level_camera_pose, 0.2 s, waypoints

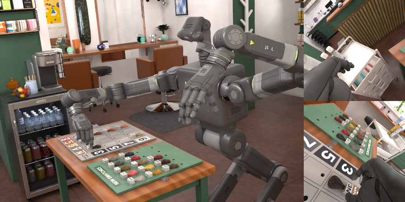R -325 539 1381, 3 100 -4, 53 -5 -85, 20, tips 15 23 124, 15 71 126, 7 44 68, -10 42 60, -22 40 55. L 110 282 889, 0 100 0, 85 0 53, 96, tips 15 12 123, 21 -106 124, 4 -106 125, -13 -107 122, -28 -104 102. Base. Camera 1430, -2 26 97, 100 8 0
R419635595503600496553495415020t500500500i500500500m500500500r500500500l500500500 L527570472500600500585500553096t500500500i500500500m500500500r500500500l500500500 B500500500

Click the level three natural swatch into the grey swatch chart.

R420633592505600492553491415020m500500504r500499504l501500503 L528570472500600500585500553096 B501500500
